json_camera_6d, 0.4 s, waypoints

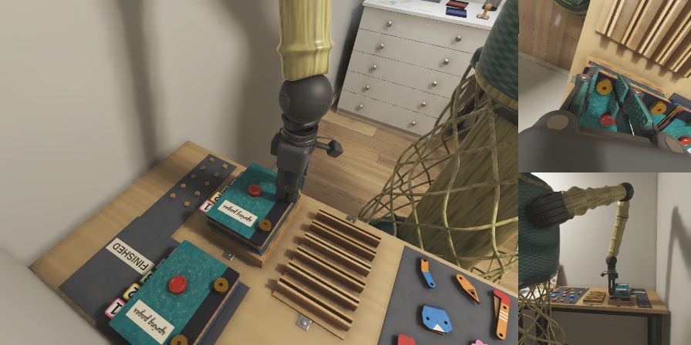R 70 33 626, -3 68 73, -40 66 -63, 31. Base. Camera 1375, 3 -69 -72
{"arm": {"position": [0.070, 0.033, 0.626], "rotation": [0.915, 0.313, -0.256, -0.403, 0.661, -0.633], "gripper": 0.031}, "base": [0.000, 0.000, 0.000]}

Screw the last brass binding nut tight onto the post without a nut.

{"arm": {"position": [0.070, 0.032, 0.626], "rotation": [0.984, -0.108, 0.140, 0.174, 0.722, -0.670], "gripper": 0.031}, "base": [0.000, 0.000, 0.000]}
